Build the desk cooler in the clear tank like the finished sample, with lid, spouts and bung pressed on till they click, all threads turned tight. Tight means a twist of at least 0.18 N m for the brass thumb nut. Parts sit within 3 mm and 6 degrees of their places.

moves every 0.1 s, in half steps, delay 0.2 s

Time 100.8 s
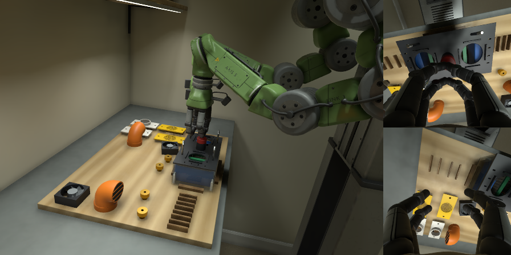C523 R516587482500600500511500401067t518459647i518542647m482541647r482459647e590541469 L516585435501600500461500408000t518502644i518493644m482496646r482504646e567543381

R479502475504500497500 L504500497t500475481i500539468m500541463r500460464
R465504462505500495500 Lt500508499i500505495m500508491r500493492
R457510453505500495500 L500498498t500536503i500469503m500467501r500533501
R452514448507500495500 L495484493t500537503i500464503m500463502r500536502
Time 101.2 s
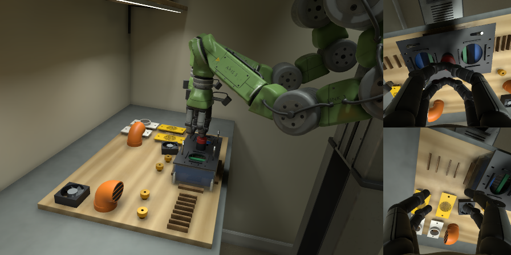C523 R514587480501600501511501401067t518459647i518542647m482541647r482459647e588541469 L516585435500600500461500408000t518502644i518493644m482496646r482504646e567543381

R452518446507500495500 L485470486500498500500t500531502
R452524448505500495500 L462470472500496500500t500511500r500515500
R456532449505500495500 L438480458500496500500t500502500
R462540458503500495500 L419492448500494500500
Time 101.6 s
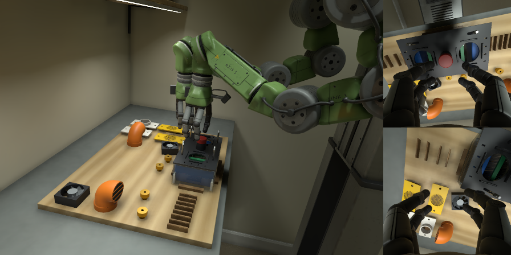C523 R503591468506600507511506401067t518459647i518542647m482541647r482459647e573541466 L514581433500600500462500408064t518542646i518462647m482462647r482538647e566540381

R470544469504500497500 L412502443500494500500
R482542481 L410510441500494502500
R494536489 L412514441498494502500
R501520496 L414518440498492502500
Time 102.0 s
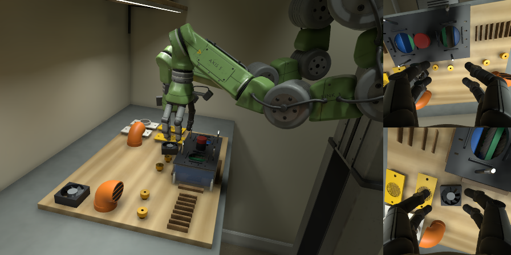C523 R496598461510599510511509401067t518459647i518542647m482541647r482459647e566542464 L499580423501600500465501406067t518542647i518459647m482459647r482541647e560539382

R504506499 L414520442498492502500
R504500501500500500500 L412522443498494502500
L412524443500494502500
L412528443500494502500
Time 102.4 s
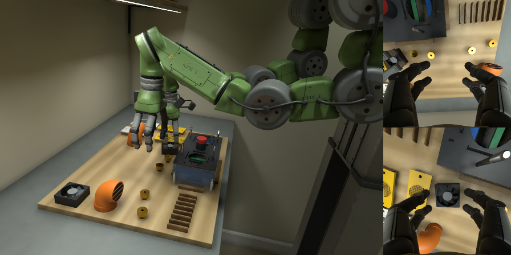C523 R494603460510599510511509401067t518459647i518542647m482541647r482459647e565545463 L480584411501600500470500405067t518542647i518459647m482459647r482541647e548541383

L413530445499494504500
L413532445499494504500
L415536446499492504500
L419540446
